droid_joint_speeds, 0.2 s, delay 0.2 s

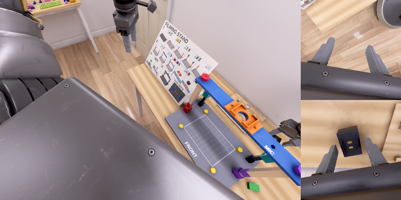R joints 92 35 -122 79 -60 7 145, 574 -354 37, 0 0 -100, 17 99 0, 56. L joints 139 51 -127 121 -78 26 -94, 430 377 313, 0 0 -100, -92 -39 0, 64. Torso joints 715. Base. Camera 105 40 635, 41 30 -86, 59 -81 0

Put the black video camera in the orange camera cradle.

[-0.05, -0.01, 0.00, -0.04, 0.02, -0.01, -0.02, 0.86, 0.00, 0.00, 0.00, 0.01, 0.00, 0.00, 0.01, 0.42, 0.000, 0.000, 0.000, 0.00]
